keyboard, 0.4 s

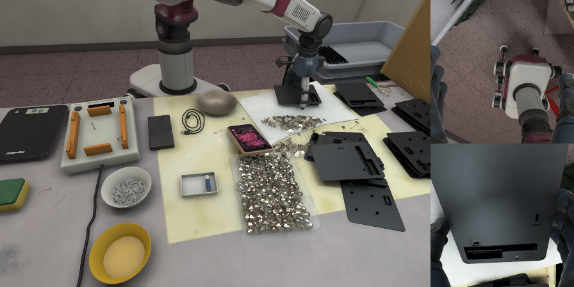R 313 469 723, 8 100 2, 0 -2 100, 115, tips 0 -69 145, 23 63 147, 0 64 147, -23 63 146. L 337 166 992, 0 100 0, -57 0 -82, 126, tips 0 76 145, 23 -74 147, 0 -74 147, -23 -74 147. Camera 489, 3 72 70, 100 -4 0

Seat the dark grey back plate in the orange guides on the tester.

R> r5 x17
